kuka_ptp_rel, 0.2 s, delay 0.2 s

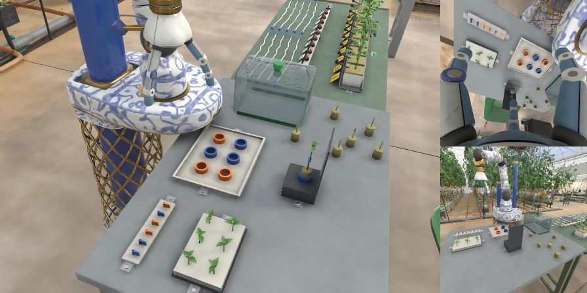R joints -9 -12 -53 111 -10 76 -131, 257 -252 340, 0 0 -100, 0 100 0, 142, tips 0 -82 147, 71 41 147, -71 41 147. Torso joints 590. Base. Camera 631 -802 719, -32 69 -65, 90 44 3

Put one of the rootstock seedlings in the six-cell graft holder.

PTP_REL {A1 -0.46, A2 0.06, A3 1.36, A4 -0.35, A5 0.23, A6 0.53, A7 1.69}
GRIP(135.7)
SET_thumb({thumb_x 0.0, thumb_y 8.0, thumb_z 0.0})
SET_index({index_x -7.0, index_y -4.0, index_z 0.0})
SET_middle({middle_x 7.0, middle_y -4.0, middle_z 0.0})
